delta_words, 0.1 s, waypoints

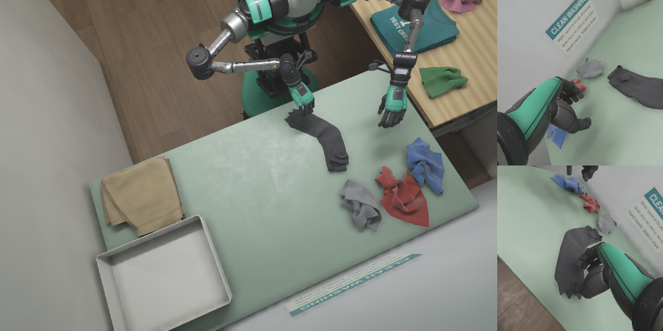R 205 1124 599, 2 100 -2, 67 -3 -74, 34, tips 15 22 124, 21 71 125, 4 71 125, -12 72 122, -28 74 109. L 491 1054 505, -3 98 -20, 10 21 97, 45, tips 15 -17 125, 21 -77 125, 4 -76 125, -12 -77 122, -28 -79 110. Base. Camera 1206, -2 96 29, 100 2 0

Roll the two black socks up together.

R left 1 down 1 near 1 tipaway 0 open 1t500500500m500499500r500499500l500500500 L down 2 near 1 tipaway 0 open 1t500500500i500500499m500500500r500500500l500500500 B500500500
